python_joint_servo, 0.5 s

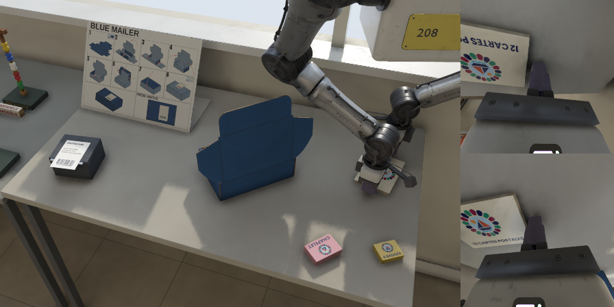R joints -38 12 -51 95 -25 -64 0, -46 -41 807, 0 0 -100, 87 -49 0, 0. L joints -37 18 -75 83 -36 -61 154, -210 52 807, 0 0 -100, -87 49 0, 0. Torso joints 595. Base. Camera 848 -374 1778, -72 -5 -69, -5 100 -2
right.servo_j([-0.669, 0.212, -0.890, 1.667, -0.438, -1.109, -0.008])
right.gripper.move(0.000)
left.servo_j([-0.653, 0.321, -1.314, 1.456, -0.636, -1.068, 2.679])
left.gripper.move(0.000)
torso.move(0.595)
base.move(0.000, 0.000, 0.000)

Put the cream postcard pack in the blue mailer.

right.servo_j([-0.676, 0.194, -0.899, 1.627, -0.466, -1.086, 0.017])
left.servo_j([-0.624, 0.308, -1.321, 1.452, -0.605, -1.076, 2.663])
